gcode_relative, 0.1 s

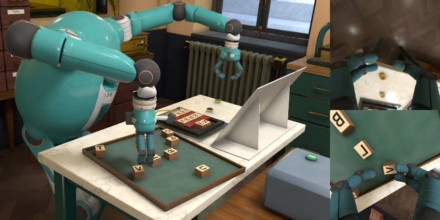R 431 -467 53, 0 1 -100, 47 -88 -1, 37, tips 0 -28 130, 12 27 131, -12 27 131. L 557 366 81, 0 0 -100, 99 -13 0, 28, tips 0 23 130, 12 -22 131, -12 -22 131. Base. Camera 705 -1323 523, -23 91 -34, 96 27 6

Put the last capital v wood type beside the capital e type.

T1 G91 G1 X-0.8 Y-3.1 Z-1.5 A0.2 B0.1 C1.0 S37.5
T2 G91 G1 X0.0 Y0.0 Z0.0 A0.0 B0.0 C0.0 S28.2
